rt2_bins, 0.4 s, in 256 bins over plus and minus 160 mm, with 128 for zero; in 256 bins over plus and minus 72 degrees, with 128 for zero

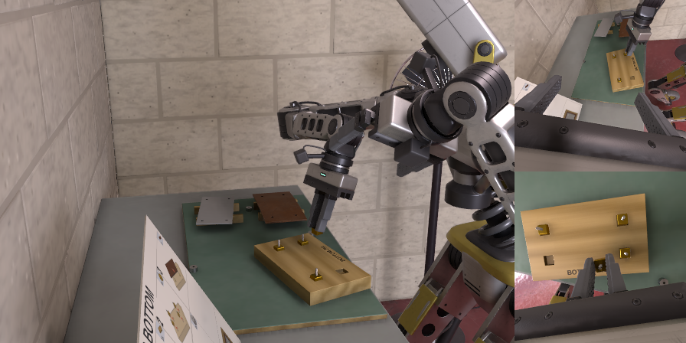R 342 -71 100, 33 12 -94, 34 -94 0, 17. L 371 248 345, 26 -79 -56, -91 0 -41, 110. Base. Camera 718 1004 585, -21 -93 -31, -97 23 -2

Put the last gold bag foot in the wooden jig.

0 118 194 124 128 127 119 254 128 128 128 128 128 128 0 128 128 128
